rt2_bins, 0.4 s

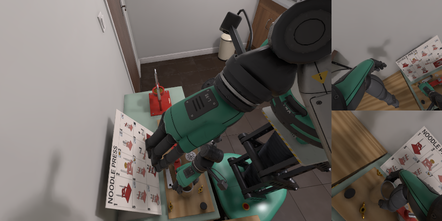R 493 96 86, 0 0 -100, 98 21 0, 51, tips 15 13 124, 24 79 126, 6 79 126, -10 40 60, -21 40 54. L 513 155 561, 0 0 -100, -100 0 0, 96, tips 15 12 123, 21 -106 124, 4 -106 125, -13 -107 122, -28 -104 102. Base. Camera 553 306 837, -4 -66 -75, -98 17 -9

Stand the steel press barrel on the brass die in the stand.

0 100 102 169 128 128 125 160 128 128 128 128 128 128 128 128 128 128 129 126 128 128 127 128 128 128 128 128 128 0 128 128 128 128 128 128 128 128 128 128 128 128 128 128 128 128 128 128
